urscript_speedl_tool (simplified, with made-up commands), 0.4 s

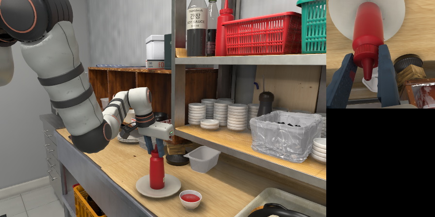R -42 318 790, 16 97 19, -80 1 60, 38. Camera 464, 0 20 98, 100 0 0

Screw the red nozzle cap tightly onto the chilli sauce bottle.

speedl(in_tool([-0.028, -0.004, 0.011, 0.38, 0.01, 1.57]), a=5)
rq_move(176)
